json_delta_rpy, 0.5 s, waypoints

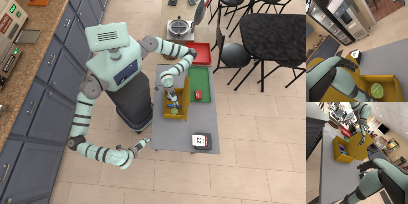R 474 -225 238, 2 18 -98, 9 98 18, 81, tips 13 -10 103, 18 89 104, 3 90 105. L 402 114 223, 0 -5 -100, -99 14 -1, 75, tips 13 5 105, 18 -83 105, 3 -83 105. Base. Camera 600 -229 1171, -29 25 -93, 70 71 -3

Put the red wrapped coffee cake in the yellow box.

{"right": {"position": {"x": -0.2, "y": 0.3, "z": 0.2}, "rotation": {"roll": -0.1, "pitch": 0.1, "yaw": 0.0}}, "left": {"position": {"x": 36.4, "y": 58.8, "z": 107.9}, "rotation": {"roll": 3.1, "pitch": -1.2, "yaw": -33.6}, "index": {"index_x": 0.1, "index_y": -0.5, "index_z": -0.1}, "middle": {"middle_x": 0.0, "middle_y": 0.5, "middle_z": 0.0}}, "base": {"forward": 0.2, "left": 0.1, "turn_left": 0.0}}
